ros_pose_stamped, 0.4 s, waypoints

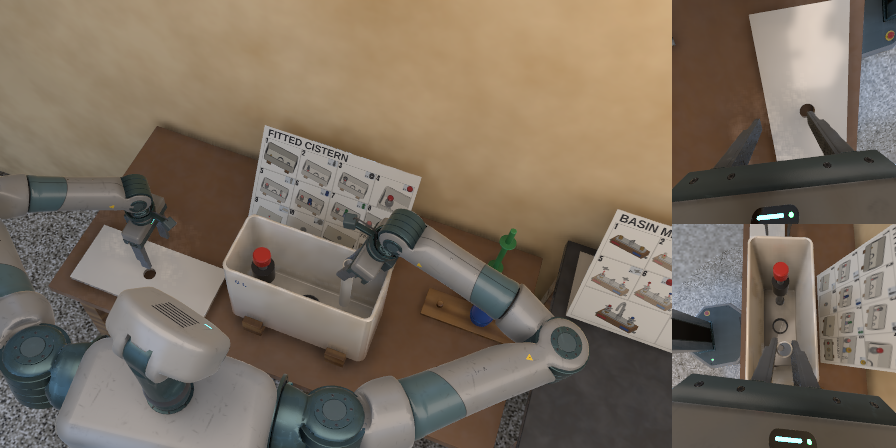R 481 -197 320, 11 37 -92, 95 -31 -1, 25. L 558 311 69, 0 0 -100, -99 16 0, 85. Base. Camera -211 -263 1643, 52 7 -85, 20 -98 4
right_pose: {position: {x: 0.4814, y: -0.1969, z: 0.3204}, orientation: {x: -0.793, y: -0.576, z: -0.158, w: 0.119}}
right_gripper: {position: 0.0246}
left_pose: {position: {x: 0.5578, y: 0.3110, z: 0.0686}, orientation: {x: -0.649, y: 0.761, z: -0.001, w: 0.000}}
left_gripper: {position: 0.0847}
base: {forward: 0.0000, left: 0.0000, turn_left: 0.000}

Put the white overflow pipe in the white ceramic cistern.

right_pose: {position: {x: 0.4797, y: -0.1973, z: 0.2727}, orientation: {x: -0.748, y: -0.632, z: -0.153, w: 0.132}}
right_gripper: {position: 0.0121}
left_pose: {position: {x: 0.5578, y: 0.3110, z: 0.0682}, orientation: {x: -0.649, y: 0.761, z: 0.000, w: 0.000}}
base: {forward: 0.0000, left: 0.0001, turn_left: 0.000}
